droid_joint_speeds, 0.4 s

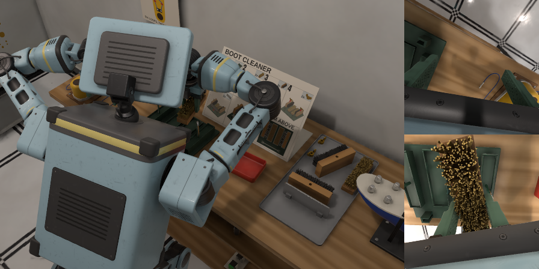R joints 142 20 -92 102 -73 90 82, 466 -39 924, 0 1 -100, -1 -100 -1, 43. L joints 153 68 -93 134 -66 99 -112, 359 281 947, -1 0 -100, 0 100 0, 110. Torso joints 287. Base. Camera -525 -587 1955, 62 31 -72, 43 -90 -3

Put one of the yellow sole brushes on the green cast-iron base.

[-0.12, -0.64, -0.13, -0.51, -0.09, -0.17, 0.63, 0.69, 0.01, 0.00, 0.00, 0.00, 0.01, 0.00, 0.00, 0.00, -0.002, 0.000, 0.000, 0.000]
